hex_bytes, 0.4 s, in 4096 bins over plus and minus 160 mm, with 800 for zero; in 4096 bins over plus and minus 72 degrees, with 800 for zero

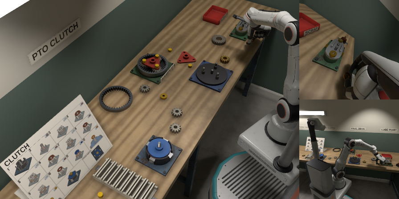R 635 1245 1648, 2 100 2, 67 -3 74, 10, tips 25 42 155, 25 86 157, 9 62 93, -14 58 84, -30 58 76. Base. Camera 1275, 0 73 68, 100 0 0

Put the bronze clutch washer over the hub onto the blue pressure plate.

7E96DD4AF7FC807798FFF8008008008008008008008197D07F58087DA7F88117DE800800800
